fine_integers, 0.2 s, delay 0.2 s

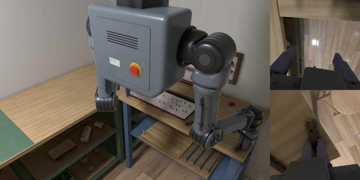R 426 -346 15, 0 0 -100, -40 -92 0, 14. L 286 390 130, 0 0 -100, -14 -99 0, 94. Base. Camera -558 -468 869, 64 57 -52, 66 -75 -2
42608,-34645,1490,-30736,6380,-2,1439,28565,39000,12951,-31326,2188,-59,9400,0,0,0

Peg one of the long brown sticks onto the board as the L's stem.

42587,-34628,5928,-30739,6376,1,15,28563,39001,12952,-31327,2187,-57,9400,0,0,0
